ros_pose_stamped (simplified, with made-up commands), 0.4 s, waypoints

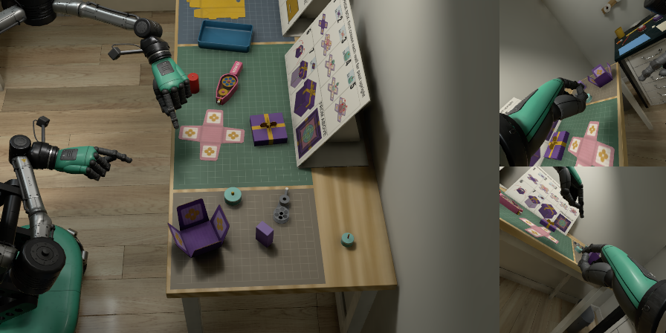R 431 45 849, 58 -5 -81, 80 -9 59, 0, tips 33 78 95, 29 110 122, 5 40 64, -10 38 59, -22 38 55. L 600 152 940, 17 -39 -91, -34 84 -42, 0, tips 33 -79 95, 28 -107 124, 5 -40 65, -10 -38 59, -22 -37 57. Base. Camera 719 -888 2154, 4 58 -81, 100 -6 1
right_pose: {position: {x: 0.4308, y: 0.0451, z: 0.8493}, orientation: {x: 0.708, y: 0.636, z: 0.211, w: 0.225}}
right_gripper: {position: 0.0000}
right_thumb: {thumb_x: 0.0328, thumb_y: 0.0784, thumb_z: 0.0948}
right_index: {index_x: 0.0289, index_y: 0.1098, index_z: 0.1215}
right_middle: {middle_x: 0.0054, middle_y: 0.0404, middle_z: 0.0641}
right_ring: {ring_x: -0.0100, ring_y: 0.0380, ring_z: 0.0588}
right_little: {little_x: -0.0219, little_y: 0.0376, little_z: 0.0548}
left_pose: {position: {x: 0.6001, y: 0.1521, z: 0.9399}, orientation: {x: -0.189, y: 0.958, z: -0.210, w: 0.045}}
left_gripper: {position: 0.0000}
left_thumb: {thumb_x: 0.0327, thumb_y: -0.0789, thumb_z: 0.0948}
left_index: {index_x: 0.0281, index_y: -0.1066, index_z: 0.1239}
left_middle: {middle_x: 0.0053, middle_y: -0.0401, middle_z: 0.0648}
left_ring: {ring_x: -0.0100, ring_y: -0.0378, ring_z: 0.0591}
left_little: {little_x: -0.0219, little_y: -0.0367, little_z: 0.0572}
base: {forward: 0.0000, left: 0.0000, turn_left: 0.000}

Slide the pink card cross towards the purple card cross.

right_pose: {position: {x: 0.4922, y: 0.0578, z: 0.8638}, orientation: {x: 0.634, y: 0.739, z: 0.175, w: 0.145}}
right_thumb: {thumb_x: 0.0329, thumb_y: 0.0784, thumb_z: 0.0955}
right_middle: {middle_x: 0.0054, middle_y: 0.0404, middle_z: 0.0634}
right_little: {little_x: -0.0217, little_y: 0.0377, little_z: 0.0547}
left_pose: {position: {x: 0.6176, y: 0.1850, z: 0.9298}, orientation: {x: -0.359, y: 0.921, z: -0.139, w: 0.055}}
left_thumb: {thumb_x: 0.0326, thumb_y: -0.0782, thumb_z: 0.0943}
left_index: {index_x: 0.0285, index_y: -0.1101, index_z: 0.1214}
left_middle: {middle_x: 0.0053, middle_y: -0.0401, middle_z: 0.0640}
left_ring: {ring_x: -0.0100, ring_y: -0.0381, ring_z: 0.0584}
left_little: {little_x: -0.0219, little_y: -0.0377, little_z: 0.0547}
base: {forward: 0.0000, left: -0.0002, turn_left: 0.000}
